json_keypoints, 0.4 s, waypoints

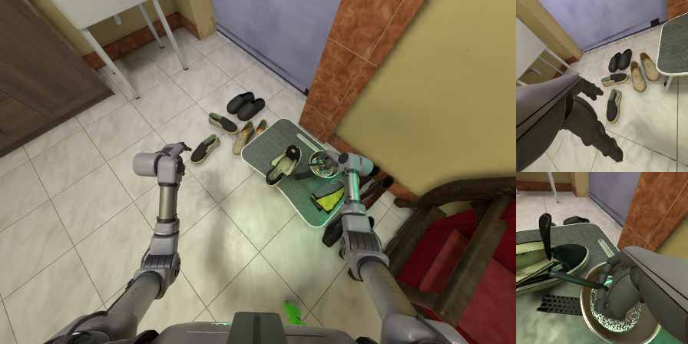R 579 -297 333, -12 43 -90, 99 2 -12, 1, tips 15 33 108, 22 55 110, 5 44 63, -12 43 55, -28 41 51. L 528 331 454, 0 0 -100, -100 0 0, 96, tips 15 12 123, 26 -105 124, 5 -106 125, -11 -40 66, -27 -38 59. Base. Camera 216 2 1143, 36 1 -93, 3 -100 0
{"right": {"points": [593.1, -348.5, 440.6, 568.7, -297.4, 334.3, 589.7, -297.0, 331.8], "thumb": [15.3, 33.4, 108.1], "index": [21.5, 54.5, 109.6], "middle": [5.0, 44.4, 63.1], "ring": [-11.8, 42.9, 55.2], "little": [-27.8, 40.5, 50.6]}, "left": {"points": [527.7, 330.5, 574.4, 469.7, 330.6, 454.4, 585.7, 330.6, 454.4], "thumb": [15.0, 12.3, 123.0], "index": [25.9, -105.4, 124.4], "middle": [5.0, -106.2, 125.3], "ring": [-11.3, -40.0, 66.2], "little": [-27.1, -37.7, 59.3]}, "base": [0.0, 0.0, 0.000]}

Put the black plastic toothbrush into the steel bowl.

{"right": {"points": [594.9, -354.8, 410.2, 571.5, -303.9, 303.6, 591.3, -303.7, 301.3], "thumb": [15.7, 37.9, 106.7], "index": [21.5, 48.7, 105.8], "middle": [5.0, 44.4, 63.0], "ring": [-11.7, 43.0, 55.1], "little": [-27.6, 40.6, 50.5]}, "left": {"points": [527.8, 330.4, 574.4, 469.8, 330.4, 454.4, 585.8, 330.4, 454.4], "thumb": [15.0, 11.9, 123.1], "ring": [-11.1, -39.6, 66.6], "little": [-26.7, -37.5, 60.1]}}
